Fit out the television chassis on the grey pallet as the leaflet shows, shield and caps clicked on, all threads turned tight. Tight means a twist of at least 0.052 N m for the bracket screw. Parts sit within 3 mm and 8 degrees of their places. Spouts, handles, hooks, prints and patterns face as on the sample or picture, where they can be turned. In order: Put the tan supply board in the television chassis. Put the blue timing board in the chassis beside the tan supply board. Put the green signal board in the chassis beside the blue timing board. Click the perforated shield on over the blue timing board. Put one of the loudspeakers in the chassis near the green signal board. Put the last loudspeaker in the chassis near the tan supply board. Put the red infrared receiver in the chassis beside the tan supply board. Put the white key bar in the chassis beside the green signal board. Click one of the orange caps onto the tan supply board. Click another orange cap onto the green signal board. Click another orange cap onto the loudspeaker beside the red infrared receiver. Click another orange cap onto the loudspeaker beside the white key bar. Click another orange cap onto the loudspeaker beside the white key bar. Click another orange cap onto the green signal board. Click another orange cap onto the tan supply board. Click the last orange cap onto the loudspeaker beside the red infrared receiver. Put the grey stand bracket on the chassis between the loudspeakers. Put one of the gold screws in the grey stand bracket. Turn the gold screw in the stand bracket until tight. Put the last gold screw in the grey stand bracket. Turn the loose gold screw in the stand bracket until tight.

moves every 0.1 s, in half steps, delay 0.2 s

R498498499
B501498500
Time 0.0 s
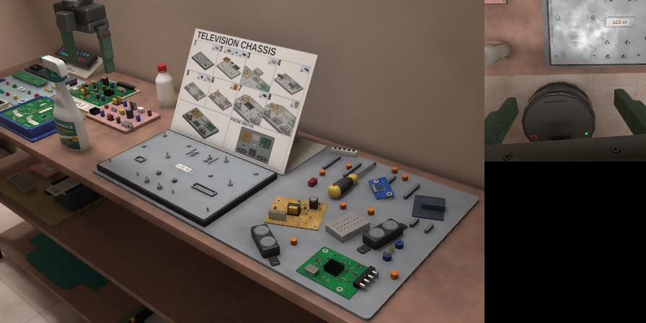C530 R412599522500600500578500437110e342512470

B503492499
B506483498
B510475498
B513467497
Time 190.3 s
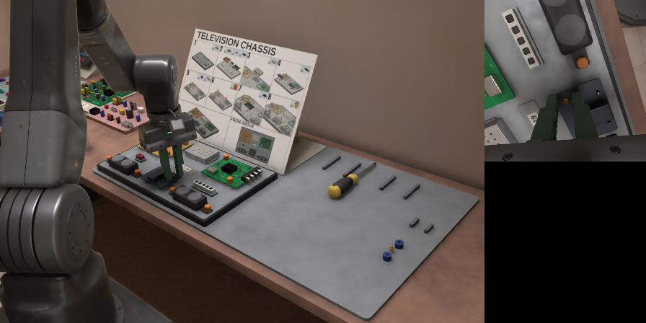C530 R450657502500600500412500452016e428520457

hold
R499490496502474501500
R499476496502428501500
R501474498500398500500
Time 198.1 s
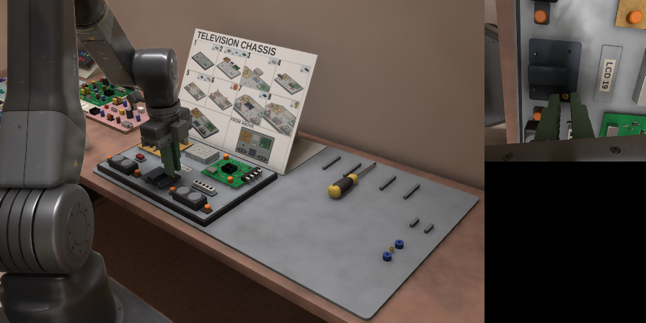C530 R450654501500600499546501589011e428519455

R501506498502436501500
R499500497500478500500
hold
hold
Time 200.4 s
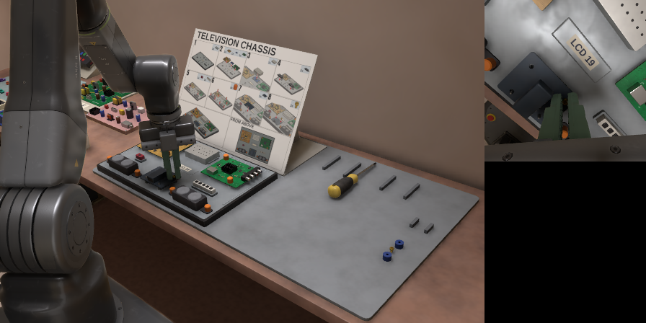C530 R450657502500600500600500506006e428520457

R501502498500612500500
R499502497500614500500
R499502497500614500500
R499502497500612500500
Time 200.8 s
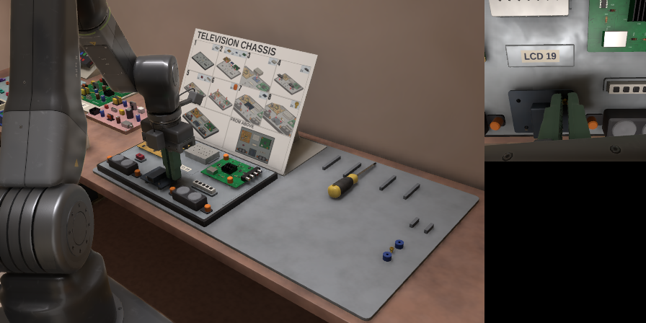C530 R450657502500600500570500429006e428520457

R501502498500612500500
R501502498500612500500
R501502498500612500500
R501502498500614500500
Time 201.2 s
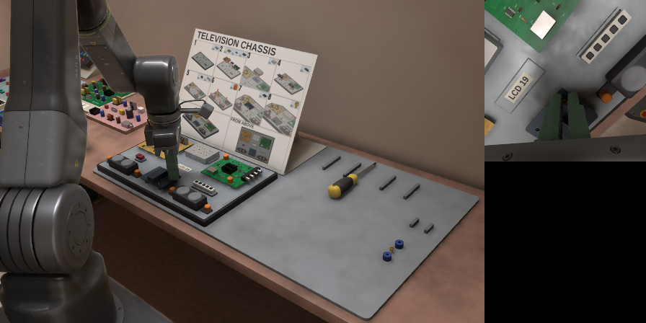C530 R450657502500600500492500400006e428520457

R501502498500606500510
R501502498500564500505
R501502498500522500500
hold
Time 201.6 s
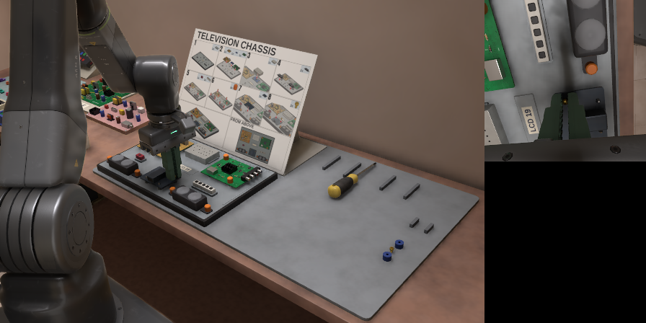C530 R450657501500600500420500439006e428520457

R500498500500492500500
R500482500500452500500
R499468497500410500500
R499474496500392500500
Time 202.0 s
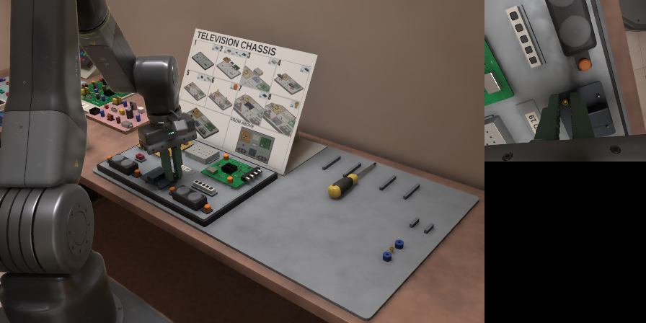C530 R450657502500600500416500446011e428520457

R501490498500390500500
R500498500500390500500
R501500498500390500500
R501500498500390500500
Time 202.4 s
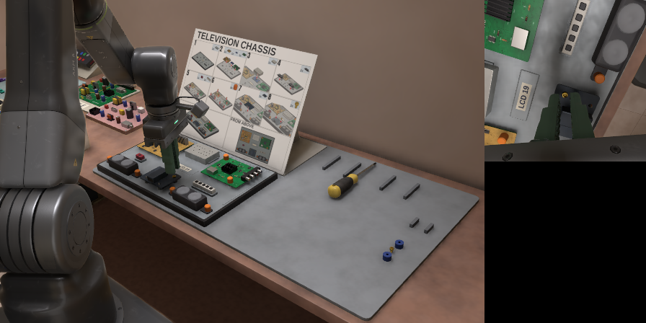C530 R450653502500600500476500403011e428518454

R501498498500388500500
R499498497500388500500
R499498497500390500500
R501500498500390500500
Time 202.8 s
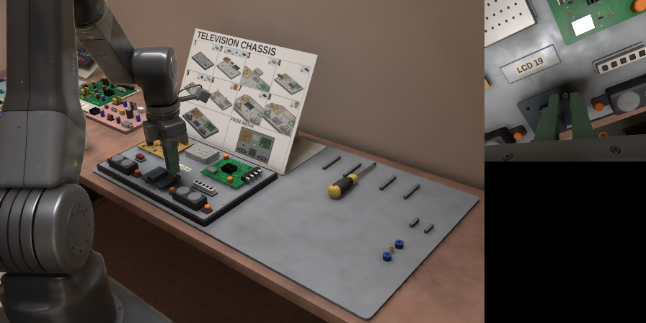C530 R450653502500600500548500412011e428518454

R501500498500388500500
R501498498500388500500
R501498498500390500500
R501498498500390500500
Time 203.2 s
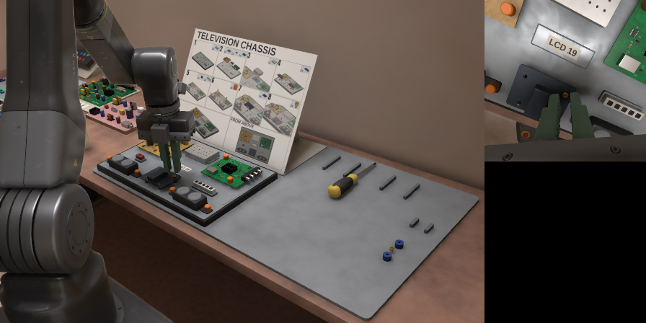C530 R450653502500600500598500478011e428518454

R501500498500390500500
R501508498500390500500
R499518497500388500500
R499518497500388500500
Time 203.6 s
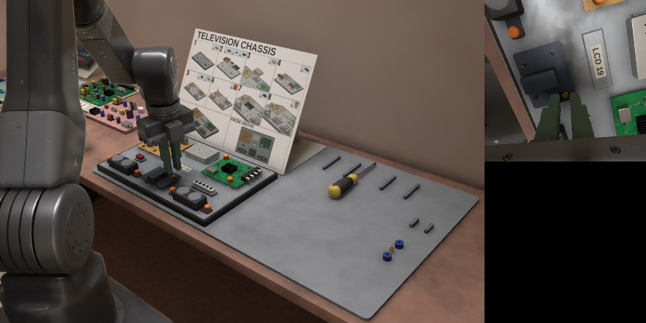C530 R450653502500600500575500567011e428518454

R501512498500398500500
R501506498500436500500
hold
hold
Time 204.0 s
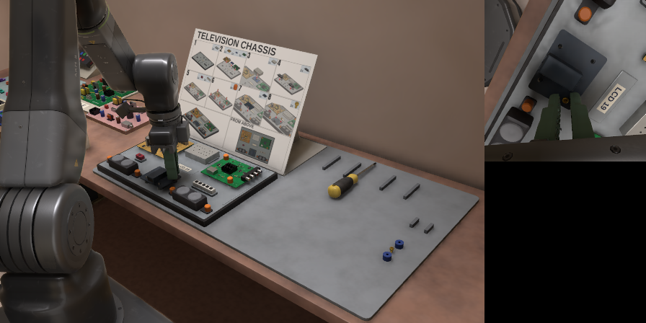C530 R450657501500600499502501600011e428520457

hold
hold
R501500498502500501489
hold
R501498498500500500500
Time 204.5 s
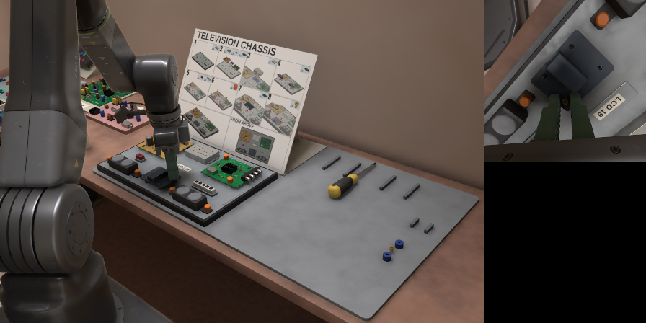C530 R450657501500600499492501600011e428520457

hold
R501498498500508500500
R501500498500546500500
R501504498500588500500
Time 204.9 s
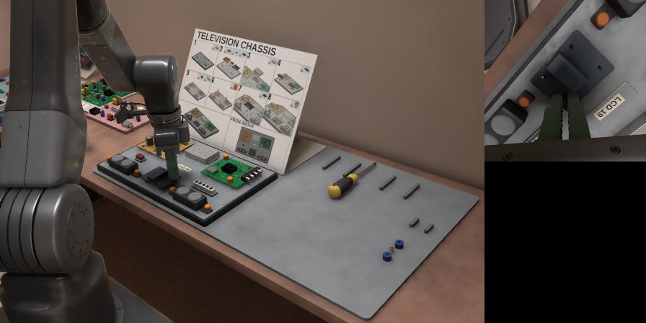C530 R450657502500600500492500600006e428520457

R501504498500608500500
R501504498500610500500
R501504498500610500500
R501504498500612500500
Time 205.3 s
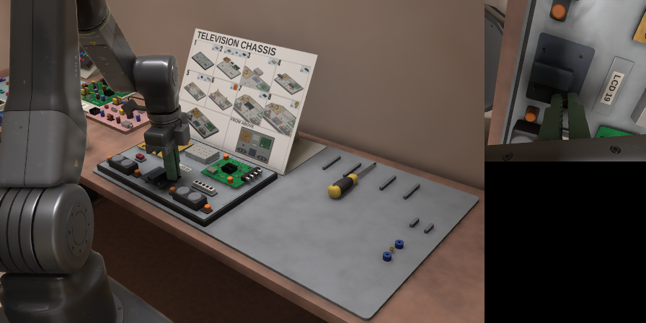C530 R450657502500600500546500589006e428520457

R501504498500612500500
R501504498500610500500
R501504498500610500500
R501504498500612500500
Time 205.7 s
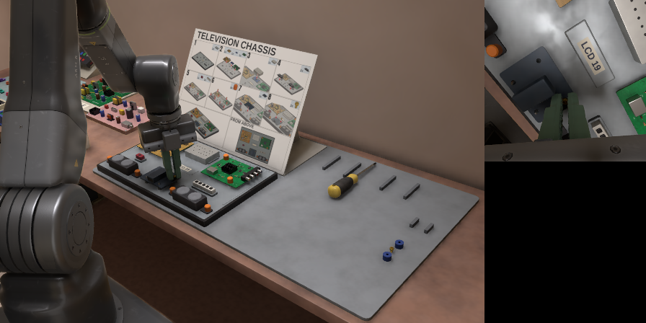C530 R450657501500600500597500524006e428520457

R501504498500612500500
R501504498500610500500
R501504498500610500500
R501504498500612500500
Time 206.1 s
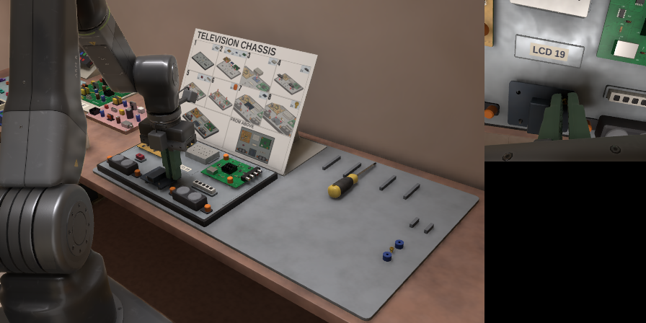C530 R450657501500600500582500443006e428520457

R501504498500612500500
R501504498500610500500
R501504498500610500500
R501502498500612500500
